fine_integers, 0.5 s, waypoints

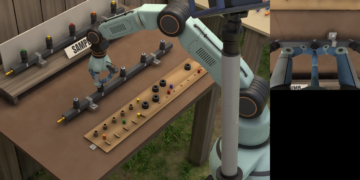R 565 142 889, 0 1 -100, 50 87 0, 10, tips 0 -14 132, 11 6 132, -11 5 131. Base. Camera -495 1148 2109, 49 -57 -65, -75 -66 2
56511,14156,88901,-8075,-30309,-99,967,0,-1386,13216,1121,552,13192,-1090,536,13136,0,0,0

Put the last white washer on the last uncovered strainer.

56484,14149,88902,-8078,-30312,-103,2159,0,-1989,13216,1620,870,13189,-1616,863,13153,-17,13,0
